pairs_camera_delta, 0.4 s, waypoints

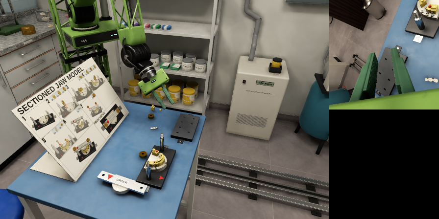R 19 -10 898, 54 84 -6, -84 54 -4, 25. Base. Camera 1513, -1 -82 -57

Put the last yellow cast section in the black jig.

position x=-41 y=-28 z=+124 rotation rx=+1.0 ry=+11.7 rz=+23.0 grip=+3 | base forward=+0 left=+0 turn_left=+0.0
